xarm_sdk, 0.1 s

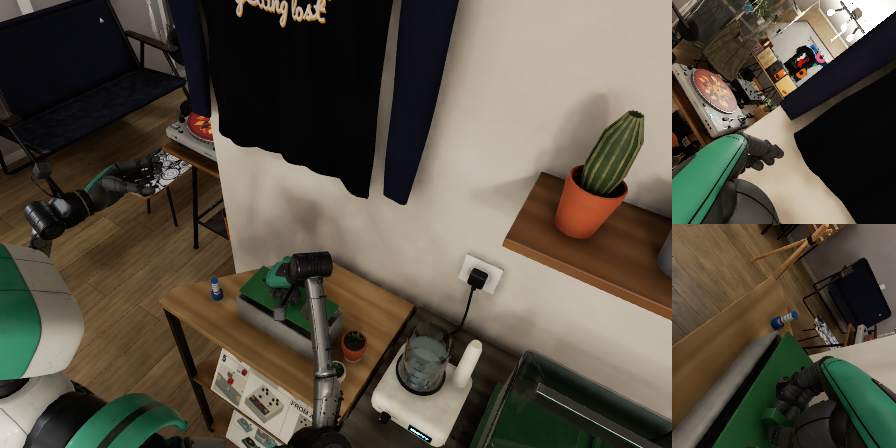R 531 -200 122, 27 -14 -95, 9 99 -13, 7, tips 15 35 125, 21 58 123, 4 57 122, -10 40 60, -21 40 54. L 533 142 341, 60 -80 1, -79 -60 9, 96, tips 15 12 123, 21 -106 124, 4 -106 125, -13 -107 122, -28 -104 102. Base. Camera -16 -542 989, 65 29 -70, 44 -90 4
right.set_servo_cartesian([531.2, -199.8, 121.8, -172.5, 16.2, 177.2])
right.set_gripper_position(66)
right.move_thumb(14.6, 35.4, 125.4)
right.move_index(21.4, 58.2, 122.7)
right.move_middle(3.9, 57.5, 122.0)
right.move_ring(-9.9, 40.0, 59.7)
right.move_little(-21.3, 40.1, 53.8)
left.set_servo_cartesian([532.9, 142.4, 341.3, 85.4, -85.1, 41.7])
left.set_gripper_position(850)
left.move_thumb(15.1, 12.0, 123.1)
left.move_index(21.1, -105.6, 124.2)
left.move_middle(4.0, -106.2, 125.3)
left.move_ring(-12.6, -106.9, 121.5)
left.move_little(-28.1, -104.4, 102.2)
base.move(0.0, 0.0, 0.0)

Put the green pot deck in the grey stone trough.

right.set_servo_cartesian([531.6, -200.2, 122.5, -171.1, 16.9, 177.6])
right.set_gripper_position(0)
right.move_thumb(15.6, 45.4, 122.7)
right.move_index(21.1, 52.6, 120.2)
right.move_middle(4.3, 52.4, 119.5)
right.move_ring(-10.0, 40.1, 59.5)
right.move_little(-20.4, 40.2, 54.0)
left.set_servo_cartesian([532.7, 142.3, 341.3, 85.3, -85.1, 41.8])
